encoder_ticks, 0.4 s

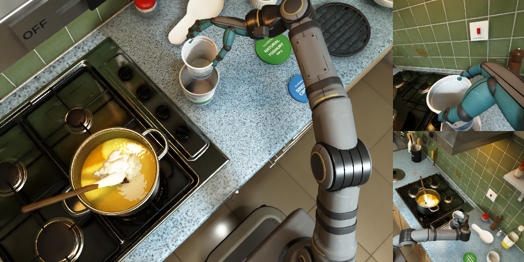R joints 39 38 9 56 55 78 -20, 579 -126 226, 0 80 -59, 100 -3 -3, 74, tips 13 2 104, 17 82 105, 3 96 102. Torso joints 522. Camera 263 188 1018, 23 -21 -95, -68 -73 0
2493,2481,2147,2688,2678,2930,1819,74,13,2,104,17,82,105,3,96,102,522

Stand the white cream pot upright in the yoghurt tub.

2508,2509,2160,2757,2709,2896,1766,59,14,14,105,17,71,106,3,96,102,522
